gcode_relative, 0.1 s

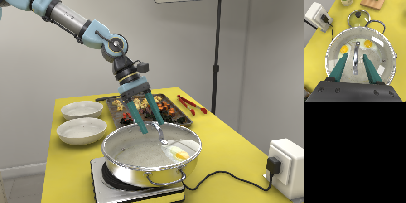R 396 -748 198, -4 -51 -86, -91 37 -17, 49. Camera -248 -1118 530, 82 47 -33, 49 -87 -2

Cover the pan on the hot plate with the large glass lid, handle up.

G91 G1 X0.0 Y4.5 Z9.2 A0.0 B0.0 C0.0 S63.9
